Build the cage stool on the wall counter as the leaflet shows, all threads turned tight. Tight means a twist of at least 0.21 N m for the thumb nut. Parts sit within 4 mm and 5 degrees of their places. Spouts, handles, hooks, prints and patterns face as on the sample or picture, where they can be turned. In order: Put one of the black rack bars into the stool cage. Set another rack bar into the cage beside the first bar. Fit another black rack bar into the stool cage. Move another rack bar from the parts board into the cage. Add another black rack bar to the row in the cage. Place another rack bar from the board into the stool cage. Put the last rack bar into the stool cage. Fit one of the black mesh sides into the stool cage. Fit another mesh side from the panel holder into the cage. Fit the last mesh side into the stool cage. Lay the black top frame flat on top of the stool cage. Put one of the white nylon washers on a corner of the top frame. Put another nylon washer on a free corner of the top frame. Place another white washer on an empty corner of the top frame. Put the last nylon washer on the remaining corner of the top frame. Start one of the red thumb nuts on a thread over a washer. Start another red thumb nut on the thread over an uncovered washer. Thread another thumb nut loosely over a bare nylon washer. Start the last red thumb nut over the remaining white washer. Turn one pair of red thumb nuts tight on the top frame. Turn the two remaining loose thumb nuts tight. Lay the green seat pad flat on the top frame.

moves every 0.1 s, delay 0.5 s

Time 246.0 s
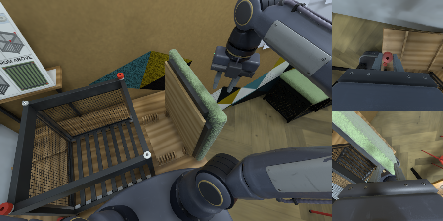C554 R546591340499600503595502469036e579538267 L338662236499600500463500593029e390550254

L518448510500500499500
L523451513
L529456517
L534461521
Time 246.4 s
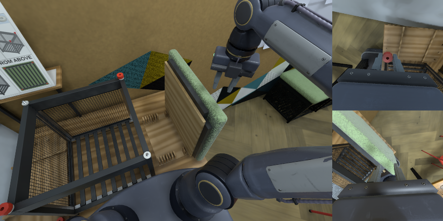C554 R546591340499600503595502469036e578538267 L344638238500600500463500593029e407537245

L539469526
L543477530
L546486533500500500500e504508482
L548493534e501506487
